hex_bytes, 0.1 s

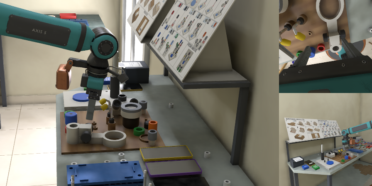R -136 529 1239, -16 99 2, 3 2 -100, 90. Camera 637, 1 35 94, 100 -4 0

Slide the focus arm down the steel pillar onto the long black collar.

80E83C8327EF7EB80B2F5
